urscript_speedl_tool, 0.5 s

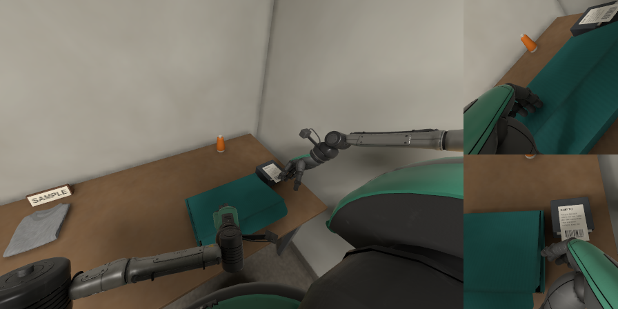R 218 475 378, -45 72 -52, -14 52 84, 96, tips 15 -12 123, 21 106 124, 4 106 125, -12 106 121, -28 102 103. L -2 556 247, -3 99 14, 13 14 -98, 76, tips 15 -1 124, 21 -92 126, 4 -92 125, -13 -93 122, -28 -94 107. Base. Head -26 41. Camera 688, 0 66 75, 100 0 0

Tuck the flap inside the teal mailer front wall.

speedl(in_tool([0.059, 0.031, 0.015, 0.02, -0.18, -0.05]), a=5) # right
rq_move(0) # right
set_thumb([0.000, 0.000, 0.000]) # right
set_index([0.000, 0.000, 0.000]) # right
set_middle([0.000, 0.000, 0.000]) # right
set_ring([0.000, 0.000, 0.000]) # right
set_little([0.000, 0.002, 0.000]) # right
speedl(in_tool([0.000, 0.000, 0.000, 0.00, 0.00, 0.00]), a=5) # left
rq_move(56) # left
set_thumb([-0.002, 0.001, 0.001]) # left
set_index([0.000, 0.000, 0.000]) # left
set_middle([0.000, 0.000, 0.000]) # left
set_ring([0.000, 0.000, 0.000]) # left
set_little([0.000, 0.000, 0.000]) # left
set_base([0.000, 0.000, 0.000])
set_head([0.00, 0.00])
